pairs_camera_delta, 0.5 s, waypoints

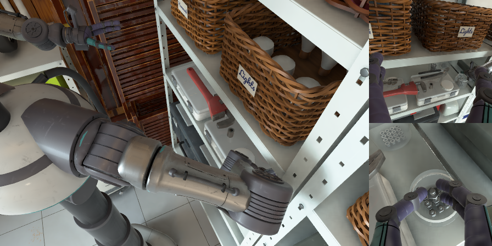R 264 173 714, 80 39 46, -4 79 -61, 10, tips 0 -9 96, 8 11 97, -8 14 96. L -171 -211 617, 100 -1 5, 4 77 -64, 83, tips 0 50 96, 8 -49 97, -8 -49 97. Camera 801, -3 -61 -79

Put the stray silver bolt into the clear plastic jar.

R: position x=+24 y=+9 z=+17 grip=-10 thumb thumb_x=+0 thumb_y=+6 thumb_z=-2 index index_x=+0 index_y=-8 index_z=-3 middle middle_x=+0 middle_y=-4 middle_z=-1 | L: position x=+0 y=+0 z=+0
